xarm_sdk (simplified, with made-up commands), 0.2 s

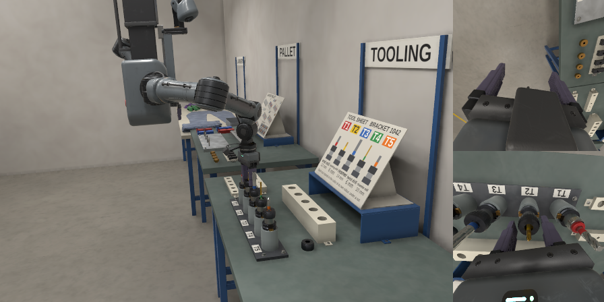R 372 -318 966, 0 0 -100, -22 98 0, 51. L 100 581 1108, 0 0 -100, 91 -41 0, 94. Base. Camera 69 -1670 1446, 15 96 -25, 98 -17 -5
right.set_servo_cartesian([372.1, -318.5, 965.8, 180.0, 0.0, -167.2])
right.set_gripper_position(462)
left.set_servo_cartesian([99.8, 580.6, 1108.4, 180.0, -0.2, 65.6])
left.set_gripper_position(850)
base.move(0.0, 0.0, 0.0)

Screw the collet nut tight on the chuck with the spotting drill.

right.set_servo_cartesian([372.1, -318.5, 965.8, 180.0, 0.0, -140.7])
left.set_servo_cartesian([99.7, 580.9, 1108.2, 180.0, -0.2, 65.6])
